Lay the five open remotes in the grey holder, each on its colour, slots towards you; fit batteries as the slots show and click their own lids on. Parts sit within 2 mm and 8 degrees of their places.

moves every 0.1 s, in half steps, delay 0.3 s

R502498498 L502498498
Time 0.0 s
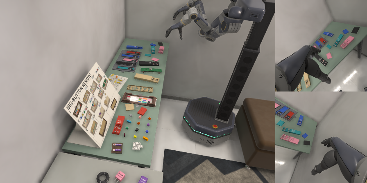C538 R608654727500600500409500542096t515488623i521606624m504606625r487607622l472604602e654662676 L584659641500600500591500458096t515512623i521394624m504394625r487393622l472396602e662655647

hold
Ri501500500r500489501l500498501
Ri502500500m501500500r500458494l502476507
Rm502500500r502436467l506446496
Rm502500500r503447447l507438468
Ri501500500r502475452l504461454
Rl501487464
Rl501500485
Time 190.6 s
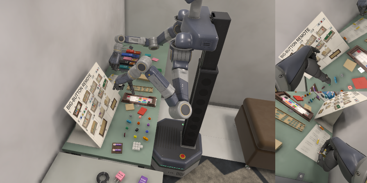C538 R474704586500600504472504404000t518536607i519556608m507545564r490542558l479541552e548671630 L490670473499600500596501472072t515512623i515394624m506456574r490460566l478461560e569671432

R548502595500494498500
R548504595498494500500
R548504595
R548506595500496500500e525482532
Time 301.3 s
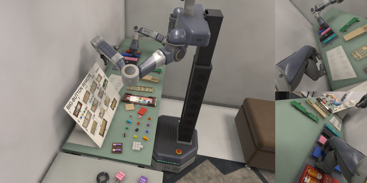C538 R505716659499600497483497402007t517531605i518562606m506543574r490541566l479539559e577676654 L458669545500600500488500401008t517469606i518437608m506457574r490459566l478461559e504637458

Rt501500502i500499502m500500499r500500499l500500499
Rm500500497r500500497l501500497
Rt501500503
Rm500500497r500500497
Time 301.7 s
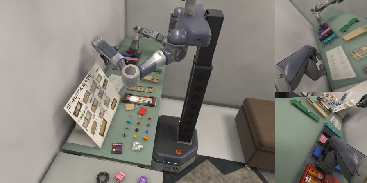C538 R505717659498600497482496402007t517532602i518564604m506544574r490540566l478539560e577676654 L459669544500600500488500401008t517469606i518437608m506457574r490459566l478461559e504637458

Rm500500497r500500497l500500498
hold
R505524493m500500497r500500497l500500498
R505514493
R503506492500498498500
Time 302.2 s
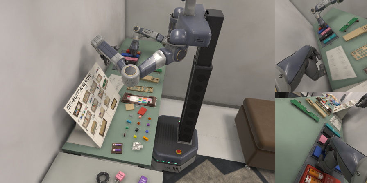C538 R505717659498600496482496402005t517534602i518563603m506544570r490540562l479539556e577676654 L459669544500600500488500401008t517469606i518437608m506457574r490459566l478461559e503637458

R505500493t501498503i500500502m500500499r500501499l500501499
R505494495t500497503i499501502r500501500l500501500
R505488493m500500501r500501501l500500501
R504476486t500496501i500503501m500500506r500498504l501498504e479476521
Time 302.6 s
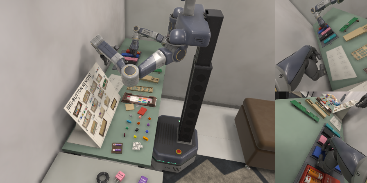C538 R505717659499600496483496402005t517533604i518562606m506544568r490540560l479540554e577676654 L458670545500600500488500401008t517469606i518437608m506457574r490459566l478461559e504637458

R503466478i500502501
R503460456500506500500m500500505r500498503
R499456429500514500500t499496500i499504500r500500502l500500502e495494503
R498456409500518500500t499489502i498512500e498498502
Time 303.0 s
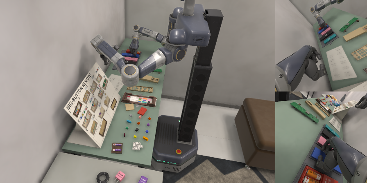C538 R505713657499600496483496402009t518530606i518564607m506543571r490540562l479539556e578676655 L458669545500600500488500401008t517469606i518437608m506457574r490459566l478461559e504637458

R497458400500520500500t498489502e491506491
R498464396500520500500t498492501r500501501l500501501e484512483
R498468396500520500500t499497499
R496472394498522500500
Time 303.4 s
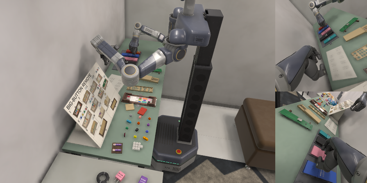C538 R504703642498600497472497404021t517522607i517572608m506544574r491539565l479538559e581679651 L458669545500600500488500401008t517469606i518437608m506457574r490459566l478461559e504637458

R497474392498524500500t501500499
R497480392500524498500
R497484392500524500500e472506487
R497488392500526500500
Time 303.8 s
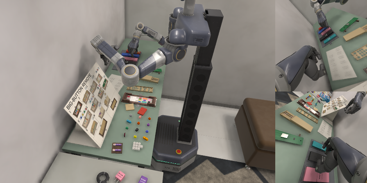C538 R502695619498600497457497410028t516517607i516577608m506544574r491540566l479539560e579684644 L458670545500600500488500401008t517469606i518437608m506457574r490459566l478461559e504637458

R497492392500528500500
R497498388500530500500
R499500389500532500500
R501504389500532500500
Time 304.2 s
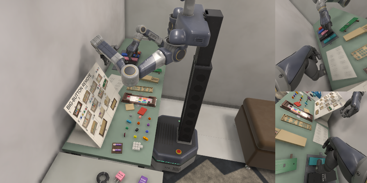C538 R500691593498600498438497422028t516517606i516577608m506544574r491540566l479539560e572687639 L458669545500600500488500401008t517469606i518437608m506457574r490459566l478461559e504637458

R503506389500532500500
R505508387500534500500
R508510386500534500500
R511512388500536500500e436486454
